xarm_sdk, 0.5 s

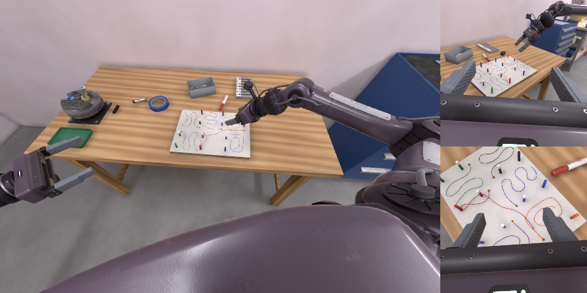R 570 -219 161, 55 40 -73, 58 -81 0, 85. L 422 259 305, 37 -93 -7, -93 -37 1, 110. Camera 122 -20 660, 53 -16 -83, -29 -96 0
right.set_servo_cartesian([570.3, -218.7, 161.2, 179.9, -43.0, 35.8])
right.set_gripper_position(655)
left.set_servo_cartesian([421.6, 259.1, 304.7, 175.8, -86.0, -63.9])
left.set_gripper_position(850)

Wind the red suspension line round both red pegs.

right.set_servo_cartesian([527.4, -190.5, 189.2, 180.1, -44.7, 36.2])
right.set_gripper_position(850)
left.set_servo_cartesian([421.5, 259.3, 304.7, 176.7, -86.0, -64.8])
